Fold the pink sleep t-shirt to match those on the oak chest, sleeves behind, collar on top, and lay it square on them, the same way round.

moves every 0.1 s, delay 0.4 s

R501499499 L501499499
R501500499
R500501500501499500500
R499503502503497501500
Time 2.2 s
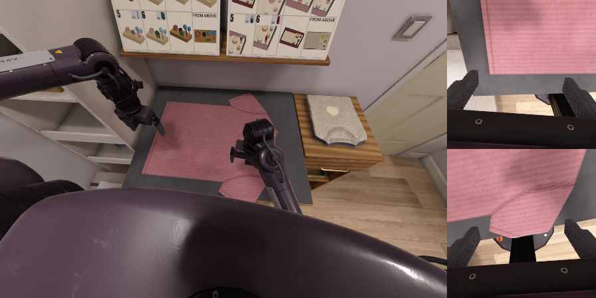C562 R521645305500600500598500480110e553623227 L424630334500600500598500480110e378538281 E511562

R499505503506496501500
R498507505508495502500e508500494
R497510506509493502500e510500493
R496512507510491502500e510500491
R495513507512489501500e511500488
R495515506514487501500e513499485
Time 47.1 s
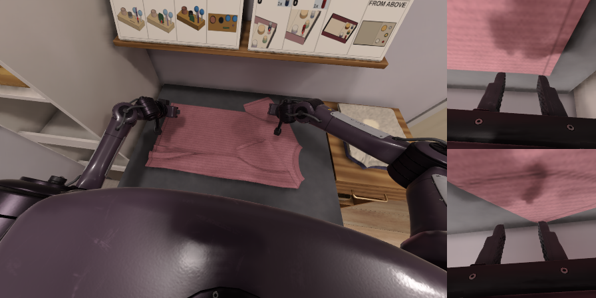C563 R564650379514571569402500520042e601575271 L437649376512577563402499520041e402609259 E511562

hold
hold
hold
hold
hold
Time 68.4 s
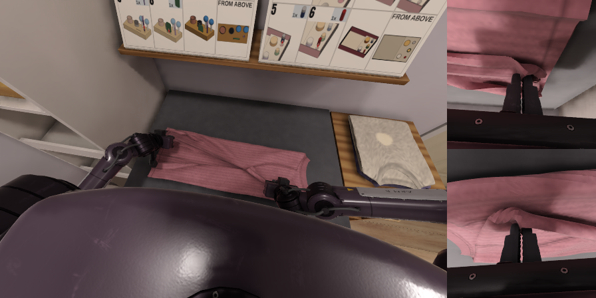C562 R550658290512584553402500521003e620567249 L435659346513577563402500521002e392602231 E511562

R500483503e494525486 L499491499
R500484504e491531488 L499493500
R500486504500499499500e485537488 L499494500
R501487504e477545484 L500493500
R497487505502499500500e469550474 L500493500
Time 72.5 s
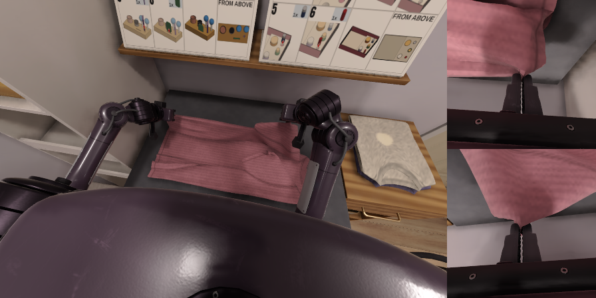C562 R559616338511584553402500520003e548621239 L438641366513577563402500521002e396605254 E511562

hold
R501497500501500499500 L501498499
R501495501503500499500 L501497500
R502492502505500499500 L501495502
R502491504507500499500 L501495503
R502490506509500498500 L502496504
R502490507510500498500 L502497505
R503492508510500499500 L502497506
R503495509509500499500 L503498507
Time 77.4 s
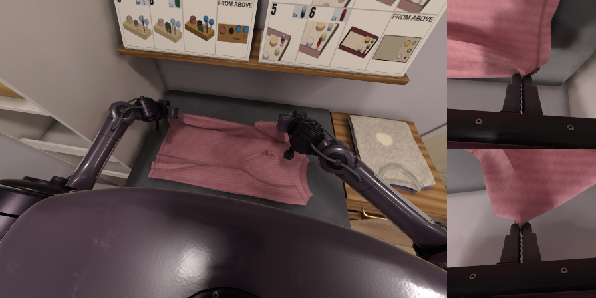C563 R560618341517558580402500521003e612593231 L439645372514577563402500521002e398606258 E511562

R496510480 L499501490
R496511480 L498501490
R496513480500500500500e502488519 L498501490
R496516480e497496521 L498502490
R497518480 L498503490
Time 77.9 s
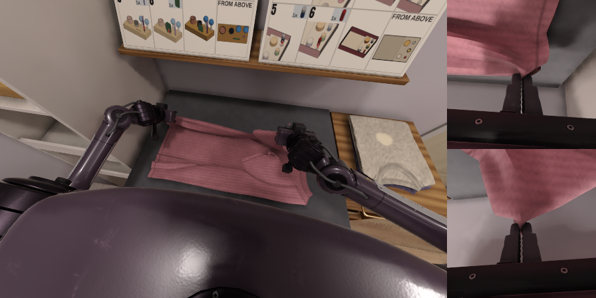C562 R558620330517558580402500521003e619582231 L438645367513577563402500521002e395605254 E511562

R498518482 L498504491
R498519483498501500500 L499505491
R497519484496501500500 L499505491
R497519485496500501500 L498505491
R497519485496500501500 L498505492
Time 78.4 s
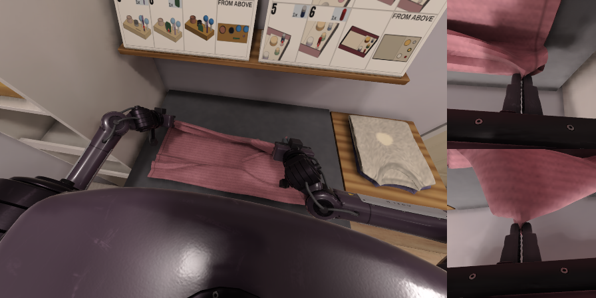C562 R555628320516558580402500520003e620576242 L437646362513577563402500521002e393604249 E511562

R497519486496500501500 L499506493
R498519488 L499507493
R498518490499500500500 L499507494
R497517490 L499507495
R499516491 L499507495e503502495
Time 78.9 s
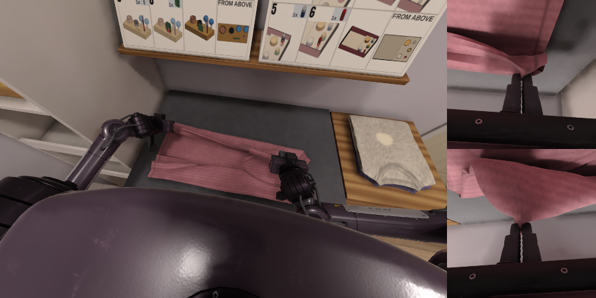C562 R554640312516563576402500520003e617580244 L436650357513577563402500521002e391602244 E511562

R499515493 L500506495
R499514494 L500506495
R499512495 L500506496
R500509496 L500506497
R500507497 L500505498
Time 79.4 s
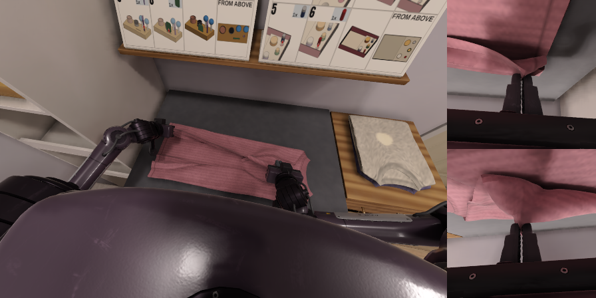C562 R553650307516564575402500520003e615585244 L436654355513577563402500521002e392603240 E511562

R500505498 L500503498
R499503499 L499501499
R500501499 L499500499
L500500499
hold
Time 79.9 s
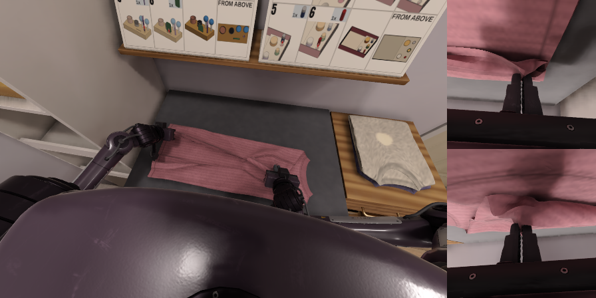C562 R553655305516564575402500520003e613587244 L436657353513577563402500521002e392602239 E511562

hold
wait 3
R500501498 L500499497
R499502497 L499500494
R499502497 L498501493
R500501498 L499501494
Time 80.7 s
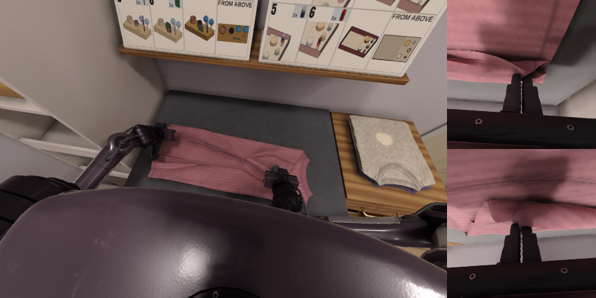C562 R553656306516564575402500520003e613587244 L435658353513577563402500521002e392602239 E511562

R500501498 L499501494
R500502497 L499501494
L500500496
hold
hold
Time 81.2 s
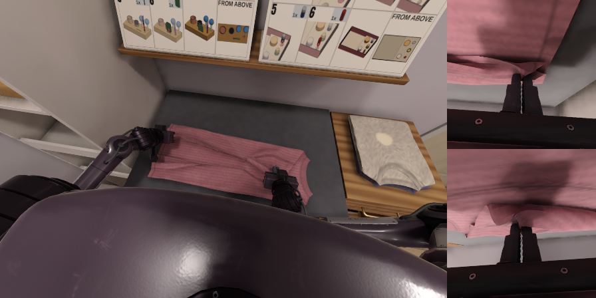C562 R552657305516564575402500520003e613588244 L435659351513577563402500521002e391601237 E511562

hold
R500499499500500500510 L500500498500500500510
R500499500500500500514 L500500498500500500515
hold
hold
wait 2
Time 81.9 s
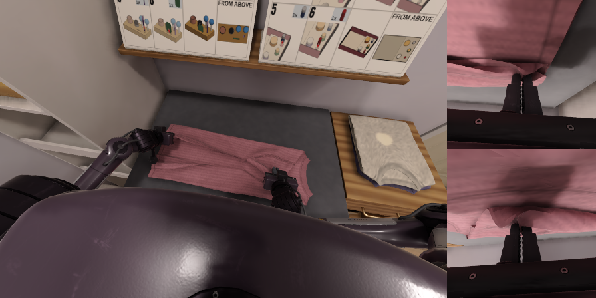C562 R552658304516564575402500520003e613588244 L435659350513577563402500521003e390601236 E511562

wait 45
R500499499500500500508 L500499499500500500508
hold
hold
hold
R500500498
hold
R500500499500500500507 L500499499501500500507
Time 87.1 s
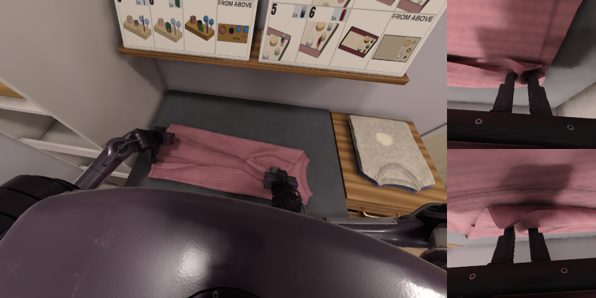C562 R552658305516564575402500520018e613588244 L435659350513577563402500521025e390601236 E511562

hold
R500499499
R499497496 L500497497
R499494494500500501504 L500495495500500500504
R499492493e500502494 L499493493
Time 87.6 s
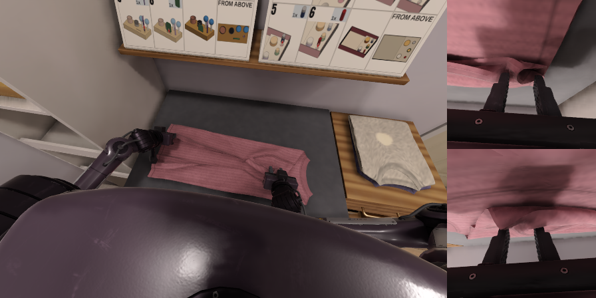C562 R552658305516565575402500520032e613588244 L434659350513576563402500521032e390601236 E511562

R500491494e499504492 L499491491
R500489495e499503493 L498489490
R500486498500500500503e500501494 L498487490500500500503
R499484500e500503492 L498486489
R500483500e500503489 L498484488
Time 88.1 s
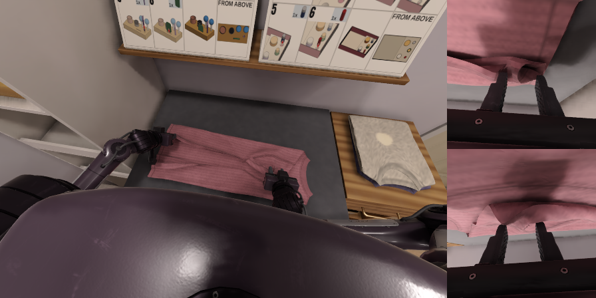C562 R552656303515565575402500521036e613589242 L434657348513576563402500521036e390600234 E511562

R501481499e499503490 L498482487
R501480499501500500504e499504491 L498481487500500500504
R501479504e499503492 L498482487
R502478510e500500495 L498482488
R503476515e503495500 L498482487
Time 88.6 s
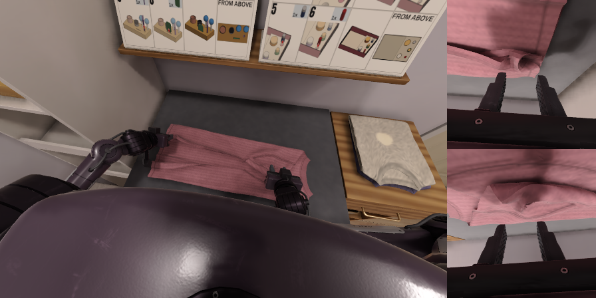C562 R552647302516565574402500521039e613590237 L433649342514576563402500521039e387595228 E511562

R504477517 L498483487
R503485511 L499489492
R501495502500500500503 L500496497500500500503
R500499499
hold
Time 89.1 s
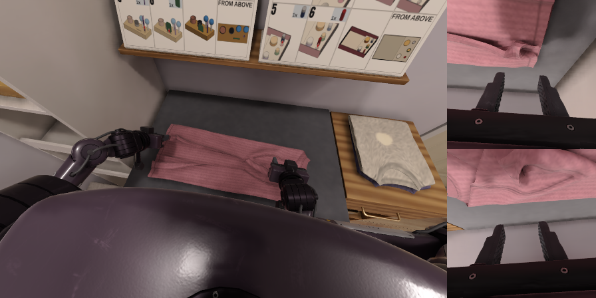C562 R553635308515565575402500520043e615589235 L432640335514577563402500521043e386591222 E511562

hold
hold
hold
R501500499 L501499500
R502500499 L503499501 B499501502
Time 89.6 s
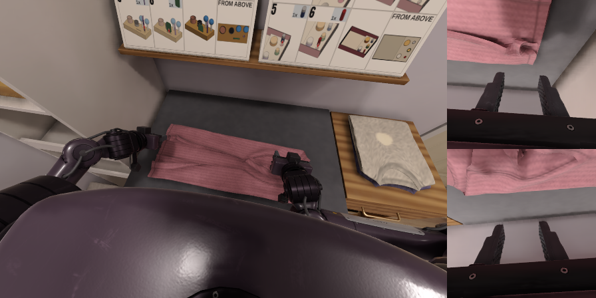C562 R553632310516565575402500521046e615588235 L431638334514577563402500521046e386591222 E511562

R504499498500501500500 L505499502500501500500 B498501503
R505499498 L506499503 B498502505
R506499498500501500500 L508499504500502500500 B497502506
R508499499500502500500 L510500505 B496503508
R510499498500502500500 L512499507500502500500e501507514 B496503510
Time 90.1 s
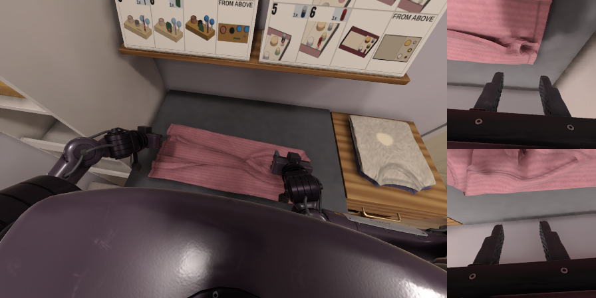C562 R554633310516565575402500521046e616587234 L432638334514577563402500521046e385591223 E511562

R512499497500502500500 L515499508501502500500e501507517 B495504511
R513499498501503500500 L517499509500503500500e500506520 B494505512
R515500498501503500500 L518499509500503500500e501507522 B493505514
R516500497500503500500 L519499510500503500500 B493505516
R517499496500503500500 L521499511500503500500 B492506517
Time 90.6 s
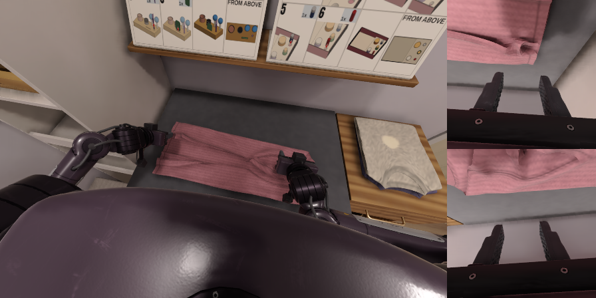C562 R560633309519565574403500524046e620582229 L439638338516577562403500525046e385593230 E511562

R519499497500503500500 L524499512500504500500 B492506517
R520499496500504500500 L525500512500504500500 B491506518
R521500495500504500500 L526499512500504500500 B491507520
R521500495500504500500 L528499512501504499500 B490507521
R521499495500504500500 L529499512501504499500 B490507521
